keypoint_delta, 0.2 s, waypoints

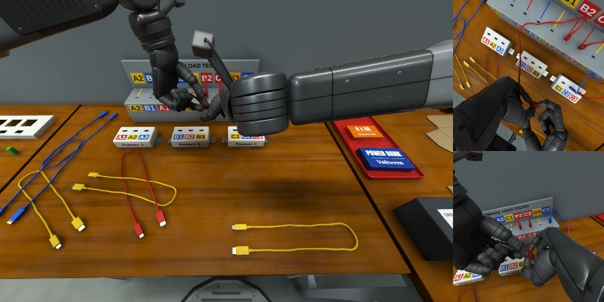R -47 256 342, -64 71 29, 42 0 91, 5, tips 18 32 106, 18 60 108, 7 45 63, -10 43 56, -22 41 51. L -60 235 339, 71 66 -24, 63 -75 -21, 0, tips 16 -36 123, 16 -58 123, 6 -44 72, -10 -40 64, -21 -40 58. Base. Head 0 36. Camera 422, 0 77 64, 100 0 0

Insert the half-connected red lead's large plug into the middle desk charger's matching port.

R500500500502501505498501495t500505498i501493496m500499500r500500500l500500500 L504501505502497497494506500t499506501i499495502m500500502r500500502l500500502 B500499500 E499500
